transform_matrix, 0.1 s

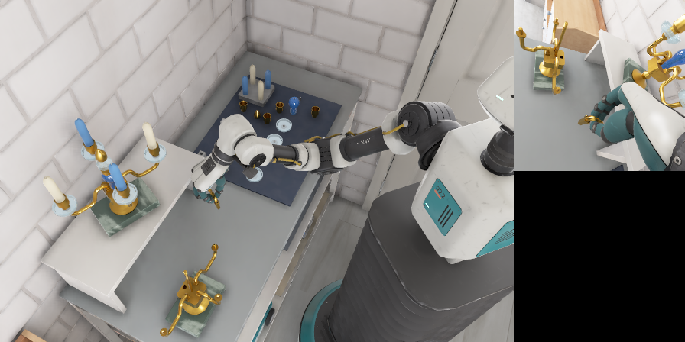R 486 -335 241, -8 -3 -100, 99 15 -8, 5, tips 16 37 124, 23 56 126, 7 56 126, -10 43 56, -22 42 51. Base. Camera 585 316 1272, -19 -54 -82, -94 34 -1
matrix: -0.150 0.986 -0.079 0.486 0.988 0.148 -0.032 -0.335 -0.020 -0.083 -0.996 0.241; gripper: 0.005; thumb: 0.016 0.037 0.124; index: 0.023 0.056 0.126; middle: 0.007 0.056 0.126; ring: -0.010 0.043 0.056; little: -0.022 0.042 0.051
base: 0.000 0.000 0.000

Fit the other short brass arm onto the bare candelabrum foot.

matrix: -0.150 0.986 -0.079 0.485 0.989 0.148 -0.030 -0.336 -0.018 -0.082 -0.996 0.241; gripper: 0.000; thumb: 0.019 0.057 0.117; index: 0.021 0.044 0.121; middle: 0.006 0.047 0.120; little: -0.021 0.041 0.051
base: -0.006 0.005 0.049
